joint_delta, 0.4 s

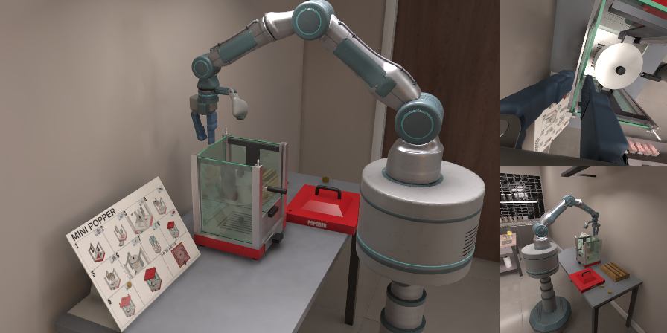R joints -18 46 75 0 59 -86, 661 200 363, -1 0 -100, -97 -24 1, 17. Torso joints 310. Base. Camera -487 1380 959, 59 -71 -39, -77 -64 0

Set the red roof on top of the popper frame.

R531443548507509694513 B500500500
